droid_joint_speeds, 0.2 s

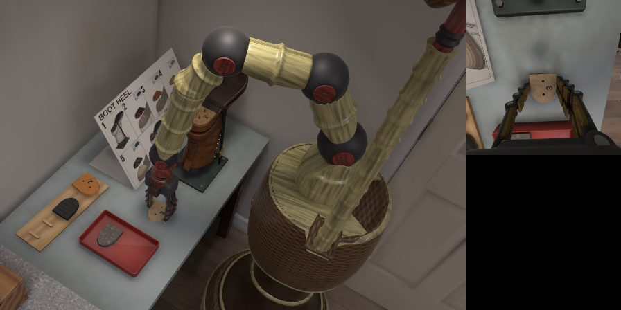R joints -18 29 44 95 1 11 -66, 467 145 20, 0 0 -100, -99 11 0, 61. Torso joints 246. Camera 101 928 1372, 14 -63 -76, -90 -39 16

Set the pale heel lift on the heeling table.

[0.00, 0.01, 0.00, -0.01, -0.01, 0.01, 0.01, 0.45, -0.001]
